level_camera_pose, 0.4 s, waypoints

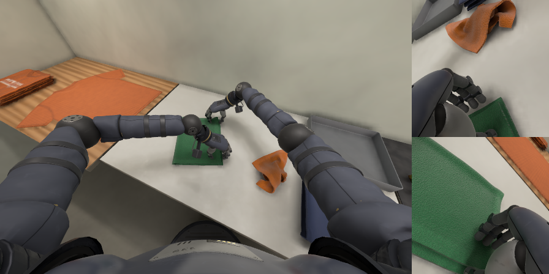R 52 540 539, -5 100 1, -99 -5 10, 40, tips 15 19 124, 21 74 125, 4 74 125, -12 75 122, -28 77 110. L 55 539 314, 0 100 0, -100 0 -4, 40, tips 15 -20 124, 21 -74 125, 4 -74 125, -13 -75 122, -28 -77 110. Base. Head 0 52. Camera 567, 0 78 62, 100 0 0
R513635385495600501401495510040t500500500i500500500m500500500r500500500l500500500 L514635329500600500400500496040t500500500i500500500m500500500r500500500l500500500 B500500500 E500500

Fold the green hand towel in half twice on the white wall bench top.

R513637385496600501401496510038t501504499i500499500r500496500l500495500 L514636329500600500400500496035t500495499i500502500m500501500r500504500l500504500
